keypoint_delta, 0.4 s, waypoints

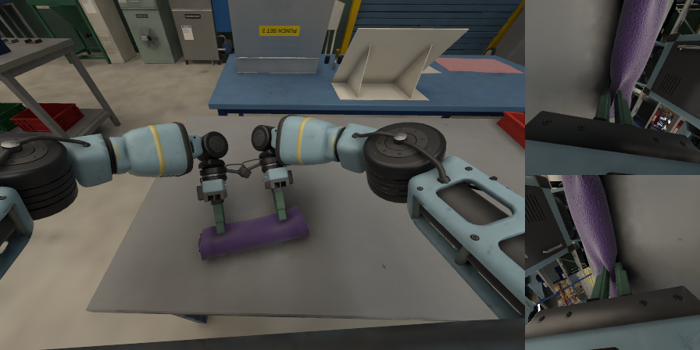R 50 444 256, 16 61 -78, -12 79 60, 12. L -106 448 221, 14 63 -77, 12 -78 -61, 9. Base. Head -3 48. Camera 477, 0 74 67, 100 0 0

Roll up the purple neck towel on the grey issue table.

R499504506498506504499499499 L499505507499508505501495494 B500500500 E497500
